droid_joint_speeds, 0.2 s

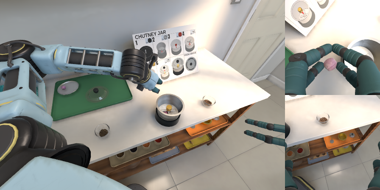R joints 17 59 -10 130 -115 66 -82, 501 -200 185, 63 44 -64, 57 -82 0, 112, tips 19 -79 123, 19 79 123, -19 79 123, -19 -79 123. L joints 98 69 -96 134 -121 74 -21, 480 219 165, 59 0 -81, -1 -100 -1, 0, tips 19 6 130, 19 -7 130, -19 -23 131, -19 14 131. Torso joints 686. Base. Head 32 48. Camera 119 42 545, 56 36 -74, 54 -84 0

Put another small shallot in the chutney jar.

[-0.03, 0.03, -0.02, 0.00, -0.01, -0.06, 0.01, 0.00, 0.000, 0.000, 0.000, 0.000, 0.000, 0.000, 0.000, 0.000, 0.000, 0.000, 0.000, 0.000, -0.16, -0.55, -0.23, -0.01, -0.38, -0.22, 0.18, 1.00, 0.000, 0.000, 0.000, 0.000, 0.000, 0.000, 0.000, 0.000, 0.000, 0.000, 0.000, 0.000, 0.011, 0.000, 0.000, 0.00, 0.00, 0.00]
